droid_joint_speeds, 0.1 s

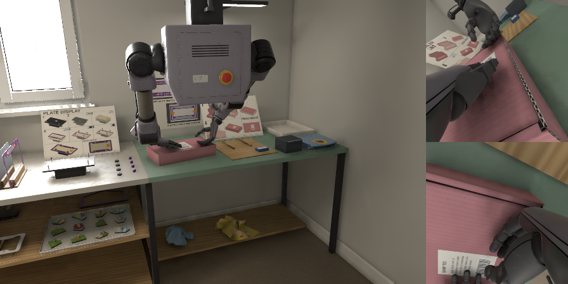R joints 49 -4 34 35 -89 98, 612 -75 102, 1 96 -28, -21 -28 -94, 20, tips 15 30 124, 22 64 125, 5 64 125, -12 65 122, -32 66 109. L joints 22 -2 69 44 -69 -76, 570 120 28, 17 -16 -97, -38 90 -22, 30, tips 55 -104 75, 30 -144 97, 5 -154 101, -20 -145 97, -44 -122 85. Torso joints 589. Base. Camera -1141 242 610, 93 -22 -29, -23 -97 -2

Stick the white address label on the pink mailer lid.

[-0.01, 0.01, 0.03, 0.00, -0.02, 0.01, 0.76, 0.000, 0.000, 0.000, 0.000, 0.000, 0.000, 0.000, 0.000, 0.000, 0.000, 0.000, 0.000, 0.000, 0.000, 0.000, 0.41, 0.07, -0.62, 0.13, 0.14, -0.18, 0.72, 0.000, 0.000, 0.000, 0.000, 0.000, 0.000, 0.000, 0.000, 0.000, 0.000, 0.000, 0.000, 0.000, 0.000, 0.000, 0.000, 0.000, 0.000, 0.00]
